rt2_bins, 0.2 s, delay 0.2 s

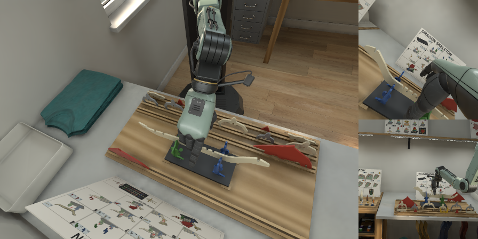R 709 -2 158, 9 -3 -100, 93 -35 9, 81, tips 19 -12 148, 20 125 149, 8 52 90, -13 49 80. Base. Camera 936 26 656, -52 -17 -84, -10 99 -14

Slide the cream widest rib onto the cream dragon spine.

0 120 136 137 126 127 146 127 128 133 128 128 122 127 128 128 128 128 128 128 128 128 128
